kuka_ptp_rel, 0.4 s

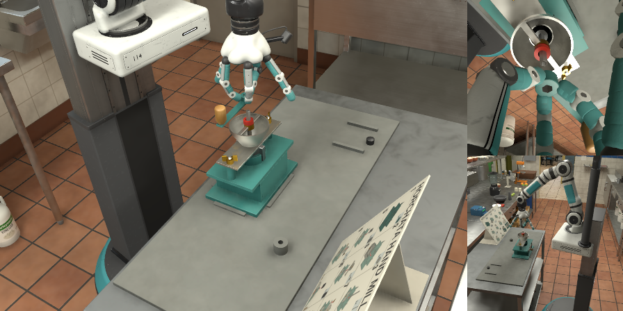R joints -3 11 122 -7 46 86, 495 6 279, 2 -9 -100, 21 -97 9, 20, tips 0 -13 144, 96 -31 142, 13 15 146, -13 15 146, -96 -32 142. Torso joints 853. Base. Camera 1179 -685 883, -57 53 -63, 72 69 -8

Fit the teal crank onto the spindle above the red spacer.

PTP_REL {A1 -0.04, A2 2.30, A3 0.35, A4 0.62, A5 -2.47, A6 0.64}
GRIP(4.7)
SET_thumb({thumb_x 0.0, thumb_y -1.0, thumb_z 0.6})
SET_middle({middle_x -2.0, middle_y 0.0, middle_z -1.1})
SET_ring({ring_x 1.0, ring_y 0.0, ring_z -1.0})
